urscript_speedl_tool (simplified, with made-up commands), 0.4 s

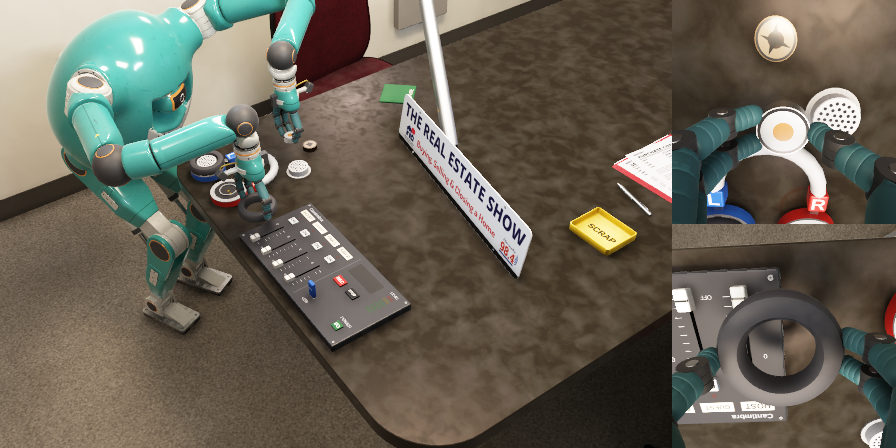R -248 1136 1362, 1 100 0, -55 0 84, 85, tips 0 -55 145, 12 47 146, -12 47 146. L -181 1142 1654, 0 100 0, 54 0 -84, 32, tips 0 26 145, 12 -23 146, -12 -23 146. Base. Camera 1215, -3 66 75, 100 5 0

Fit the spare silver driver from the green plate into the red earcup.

right: speedl(in_tool([0.000, 0.000, 0.000, 0.00, 0.00, 0.00]), a=5)
right: rq_move(114)
right: set_thumb([0.000, 0.000, 0.000])
right: set_index([0.000, 0.000, 0.000])
right: set_middle([0.000, 0.000, 0.000])
left: speedl(in_tool([-0.235, 0.050, 0.002, 0.00, 0.00, 0.00]), a=5)
left: rq_move(221)
left: set_thumb([0.000, 0.000, 0.000])
left: set_index([0.000, 0.000, 0.000])
left: set_middle([0.000, 0.000, 0.000])
set_base([0.000, 0.000, 0.000])
